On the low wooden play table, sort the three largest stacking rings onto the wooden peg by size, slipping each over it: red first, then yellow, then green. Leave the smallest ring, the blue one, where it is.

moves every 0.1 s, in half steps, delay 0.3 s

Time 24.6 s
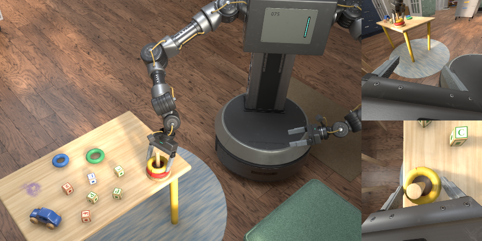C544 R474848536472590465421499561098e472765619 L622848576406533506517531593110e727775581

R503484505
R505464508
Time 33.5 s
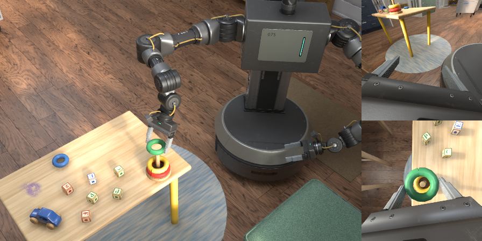C544 R475820536475591467420500560084e466752616 L622873576406533506517531593110e727799581

R502562503e511522484 L500500500
R502568503e509532480
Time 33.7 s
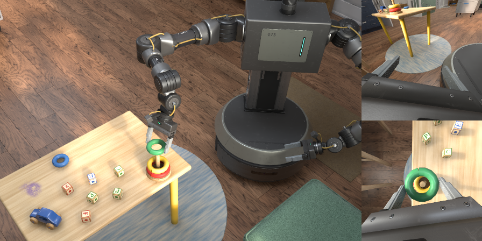C544 R475821536475591467420500560084e466752616 L622873576406533506517531593110e727799581

R502566503e511530479
R502554503e510530482
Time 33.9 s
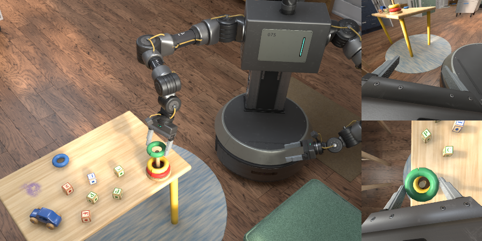C544 R475826537475591467420500560084e466753616 L622873576406533506517531593110e727799581

R501542502e512530481
R501528502
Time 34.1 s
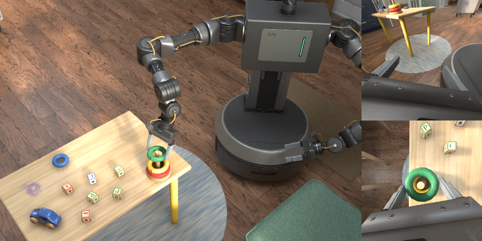C544 R475833537475591467420500560084e466756616 L621873576406533506517531593110e727799580

R502518503
hold
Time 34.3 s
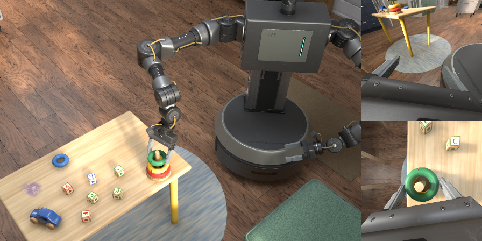C544 R475839537475591467420500560084e466758615 L621873576406533506517531593110e727799581

hold
hold
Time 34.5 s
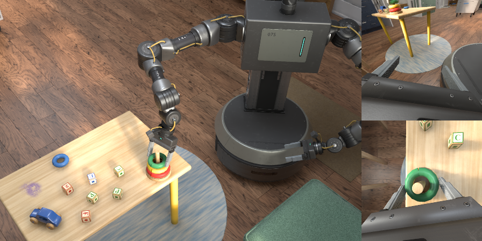C544 R475843537475591467420500560084e467761615 L621873576406533506517531593110e727800581

R501500502500500500526
hold
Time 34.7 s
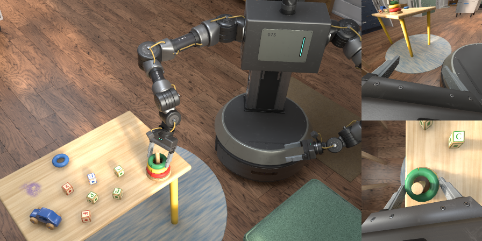C544 R475843537475591467420500560084e467761615 L621873576406533506517531593110e727799580

hold
hold
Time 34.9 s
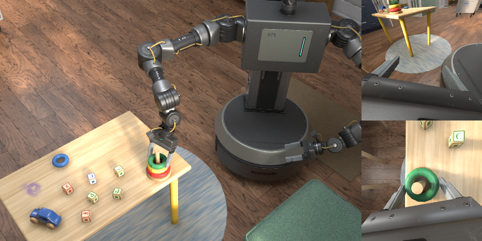C544 R475843537475591467420500560084e467761615 L621873576406533506517531593110e727799580

R502498503
R504486507
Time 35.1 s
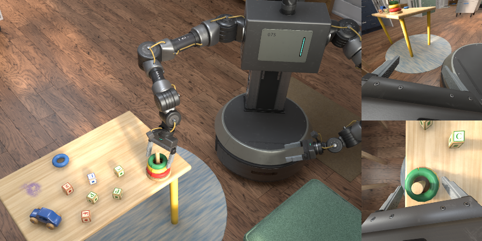C544 R475843537475591467420500560106e467761615 L621873576406533506517531593110e727799580

R508468514
R518442524
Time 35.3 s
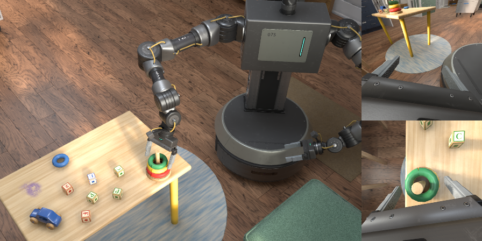C544 R475843537475591467420500560110e467761615 L621873576406533506517531593110e727799580

R527420535e498462501 Le494504499
R530406540e500440500 Le494504499
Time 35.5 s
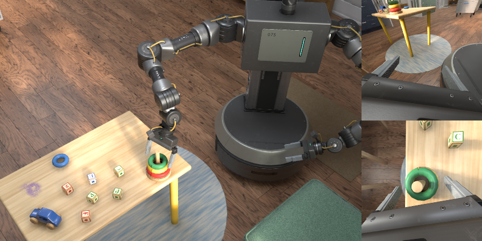C544 R475841537475591467420500560110e466760615 L621873576406533506517531593110e727799580

R531406542e504426500
R526424538e506436499
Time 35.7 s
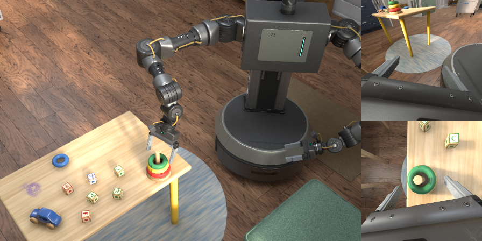C544 R477835540475591466420500560110e465758617 L621873576406533506517531593110e727799580

R522444531e511452491
R514466519502500499500e510468489
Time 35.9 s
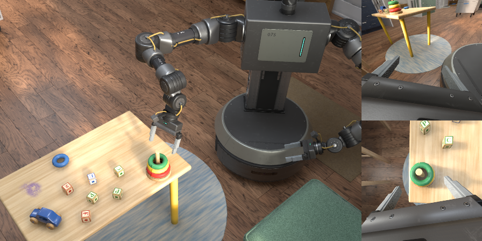C544 R481824544475591466420500559110e465752619 L621873576406533506517531593110e727800581

R509480511e509480487
R504492507
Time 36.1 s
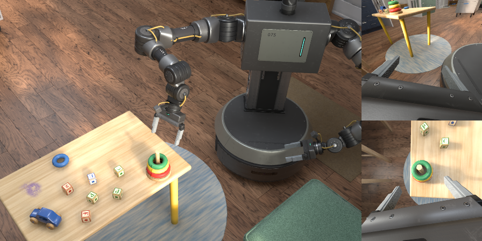C544 R483817548475591466420500560110e464745621 L622873576406533506517531593110e727800581

hold
hold
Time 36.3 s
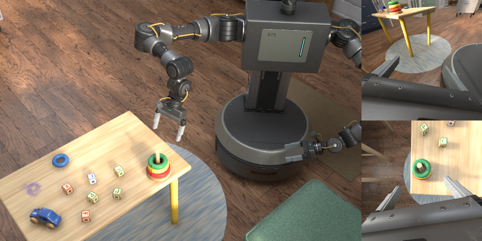C544 R484814549476591466420500559110e464741621 L621873576406533506517531593110e727800581

hold
hold
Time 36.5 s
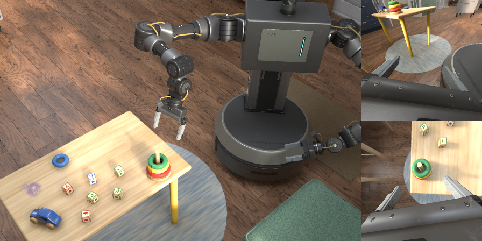C544 R485813550476591466420500559110e465740622 L621873576406533506517531593110e727799581

hold
hold
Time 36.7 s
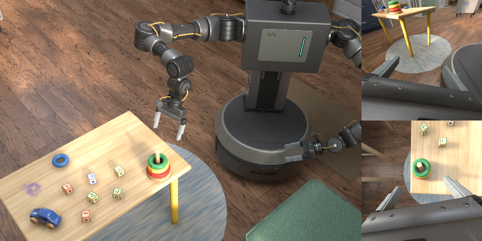C544 R485813550476591466420500559110e465740622 L621873576406533506517531593110e727800581

hold
hold
